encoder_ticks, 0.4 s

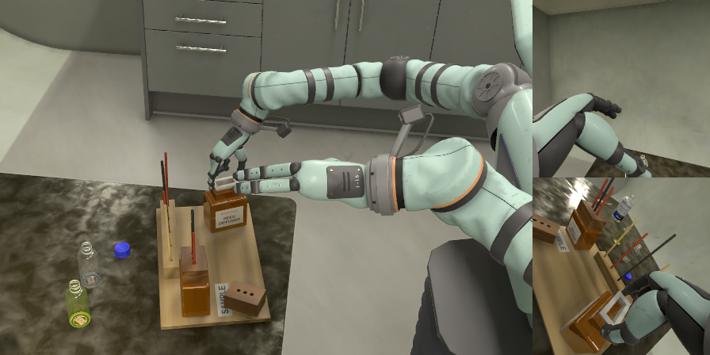R joints 42 62 -31 85 99 -67 3, 565 -330 874, -3 2 -100, 83 56 -1, 31, tips 13 14 104, 13 77 106, 5 37 58. L joints 31 119 12 130 84 -53 134, 459 244 1310, 62 -57 -54, -77 -54 -33, 81, tips 13 10 103, 18 -89 104, 3 -89 105. Torso joints 241. Camera 451 961 1843, 2 -80 -60, -100 -5 3
2527,2756,1691,3011,3169,1289,2076,31,13,14,104,13,77,106,5,37,58,2401,3402,2180,3524,3006,1446,3573,81,13,10,103,18,-89,104,3,-89,105,241

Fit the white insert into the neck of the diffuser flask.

2522,2755,1688,3016,3149,1298,2079,27,13,16,104,13,75,106,5,37,58,2401,3402,2180,3524,3006,1446,3573,81,13,10,103,18,-89,104,3,-89,105,241
